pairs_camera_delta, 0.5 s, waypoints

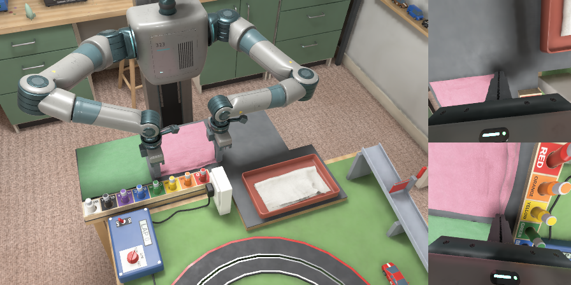R -210 112 1388, -2 66 75, 33 71 -62, 2. L 17 57 1443, -1 66 75, 33 71 -62, 2. Camera 1130, 1 -66 -75

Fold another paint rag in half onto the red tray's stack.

R: position x=+0 y=-13 z=-14 rotation rx=-0.7 ry=+0.4 rz=+0.0 grip=-1 | L: position x=+0 y=-14 z=-14 rotation rx=-0.9 ry=+0.4 rz=-0.3 grip=-1
